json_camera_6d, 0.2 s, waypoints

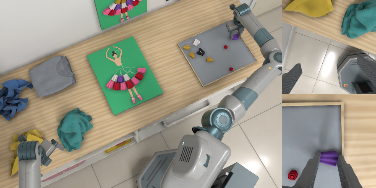R 567 -350 1876, 15 31 94, 96 -29 -5, 40. L -396 293 1361, 1 34 94, 59 -76 27, 128. Base. Camera 2479, -1 -34 -94
{"right": {"position": [0.567, -0.350, 1.876], "rotation": [-0.256, -0.905, 0.339, 0.955, -0.291, -0.055], "gripper": 0.040}, "left": {"position": [-0.396, 0.293, 1.361], "rotation": [-0.806, -0.552, 0.212, 0.592, -0.761, 0.267], "gripper": 0.128}, "base": [0.000, 0.000, 0.000]}

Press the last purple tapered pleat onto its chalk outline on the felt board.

{"right": {"position": [0.566, -0.355, 1.862], "rotation": [-0.256, -0.906, 0.338, 0.955, -0.291, -0.055], "gripper": 0.033}, "left": {"position": [-0.395, 0.293, 1.361], "rotation": [-0.806, -0.553, 0.211, 0.592, -0.761, 0.266], "gripper": 0.128}, "base": [0.000, 0.000, 0.000]}
